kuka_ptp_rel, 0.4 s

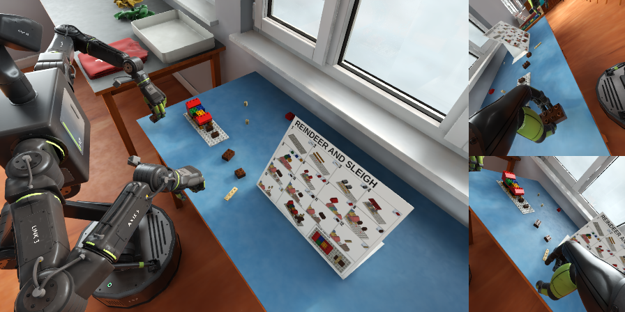R joints 82 82 -82 134 76 -55 21, 380 -242 146, 1 -1 -100, 82 57 0, 22, tips 15 21 124, 15 72 125, 6 43 74, -10 40 66, -21 39 60. L joints -9 89 -11 128 94 -41 -30, 327 273 56, 0 0 -100, -50 86 0, 26, tips 15 -26 124, 24 -66 125, 7 -67 125, -10 -40 60, -21 -39 54. Torso joints 328. Base. Camera 380 -759 875, 18 63 -75, 95 -30 -2

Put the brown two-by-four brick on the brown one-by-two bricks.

R: GRIP(22.0)
L: PTP_REL {A1 8.50, A2 -8.77, A3 -0.67, A4 0.25, A5 -7.18, A6 -10.27, A7 9.01}
L: GRIP(11.3)
L: SET_ring({ring_x -0.4, ring_y -1.2, ring_z -2.4})
L: SET_little({little_x -0.5, little_y -1.5, little_z -2.1})
